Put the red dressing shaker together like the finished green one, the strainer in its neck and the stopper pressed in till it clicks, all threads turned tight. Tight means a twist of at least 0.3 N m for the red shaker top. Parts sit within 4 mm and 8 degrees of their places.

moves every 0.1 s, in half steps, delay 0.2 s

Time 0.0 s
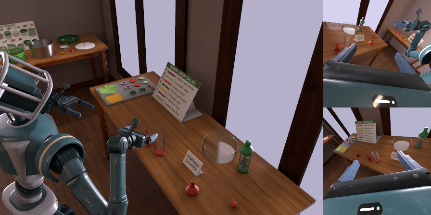C534 R478689488538539584590506456110e451731401 L404696540591522465470478407110e312747567

hold
B503497496
B511490488
B520482477
B527475468
B529472465
B527474469
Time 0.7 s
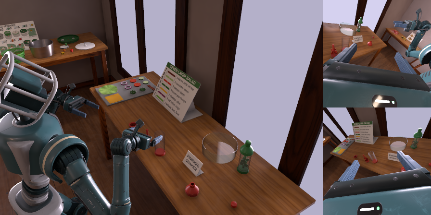C534 R486689483542539582588506452110e454731399 L414696538590521461465478409110e321747569

B520481477
B510491488
hold
hold
hold
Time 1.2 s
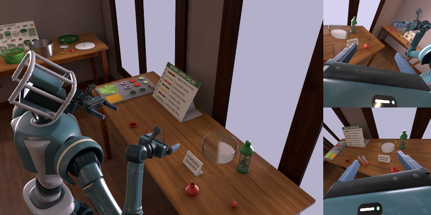C534 R501689473549540578583506445110e463731391 L435696534586522453458478412110e347747573

hold
hold
hold
L506508507503500503460
L516520515505500508460
L528536528511502517460
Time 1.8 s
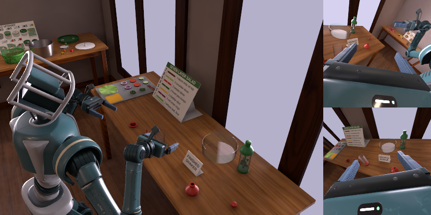C534 R500689473549539578583506445110e463731391 L433696534586522454458478412110e346747573

L535548537515502523460
L544558547519502529460
L549566551522504532460
L550568553521504534466
L550566553522502532500
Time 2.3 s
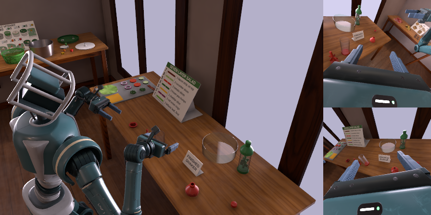C534 R500689473549539578583506445110e463731391 L441706542580540456460481410074e350742578

L550566555522502532500
L549566557524502533500
L548566554523502534500
L548566554522502532500e561466502
L547564556522502532500e563468496
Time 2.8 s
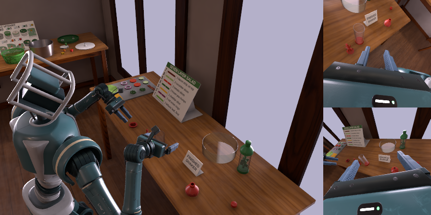C534 R500689473549539578583506445110e463731391 L455724556563569465462488408040e362732584

L547564556522502532500
L547560556522502532500
L544558553521502529500
L539548545519502524500
L532540535516502521500
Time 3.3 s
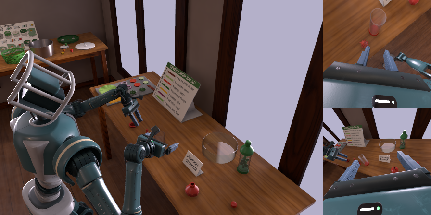C534 R500689473549539578583506445110e463731391 L468741571538590479462495407040e378722583

L522526526511502515500
L513516516507500509500
L505508508
hold
hold
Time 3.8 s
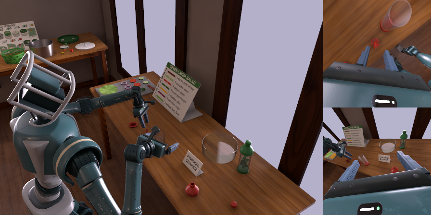C534 R500689473549539578583506445110e463731391 L475750579521597490461499408040e390714579

hold
hold
L505512498501500498490
L510524495
L509536493
L506536496503500499500
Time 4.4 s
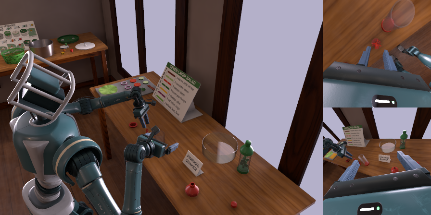C534 R500689473549539578583506445110e463731391 L476752580522597491462500408031e391714579

L503534499
L502526501
hold
L500504500
hold
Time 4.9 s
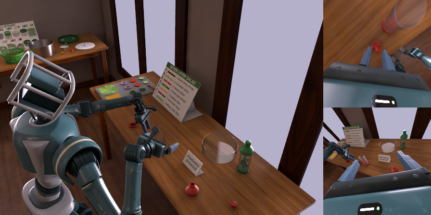C534 R500689473549539578583506445110e463731391 L477760579522597492462501408030e391718577

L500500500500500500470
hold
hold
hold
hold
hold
